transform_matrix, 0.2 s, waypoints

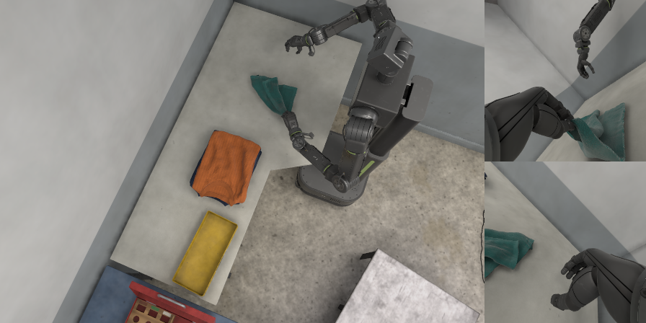R 478 -268 965, 10 0 -100, 99 6 10, 36, tips 12 15 105, 18 64 105, 3 64 105, -10 64 102, -23 66 92. L 382 57 915, 46 -55 -70, -44 54 -71, 0, tips 13 -33 104, 18 -42 106, 3 -40 106, -11 -39 102, -23 -40 92. Base. Camera 258 885 2825, 13 -25 -96, -93 -37 -3
right matrix: -0.065 0.993 0.095 0.478 0.998 0.065 0.005 -0.268 -0.001 0.095 -0.995 0.965; gripper: 0.036; thumb: 0.012 0.015 0.105; index: 0.018 0.064 0.105; middle: 0.003 0.064 0.105; ring: -0.010 0.064 0.102; little: -0.023 0.066 0.092
left matrix: -0.771 -0.444 0.457 0.382 -0.637 0.541 -0.549 0.057 -0.003 -0.714 -0.700 0.915; gripper: 0.000; thumb: 0.013 -0.033 0.104; index: 0.018 -0.042 0.106; middle: 0.003 -0.040 0.106; ring: -0.011 -0.039 0.102; little: -0.023 -0.040 0.092
base: 0.000 0.000 0.000

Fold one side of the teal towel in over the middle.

right matrix: -0.072 0.993 0.090 0.488 0.997 0.072 0.008 -0.255 0.001 0.090 -0.996 0.963; index: 0.018 0.063 0.105
left matrix: -0.782 -0.454 0.427 0.362 -0.623 0.568 -0.537 0.080 0.001 -0.686 -0.727 0.896; thumb: 0.019 -0.072 0.078; index: 0.015 -0.018 0.091; middle: 0.005 -0.027 0.098
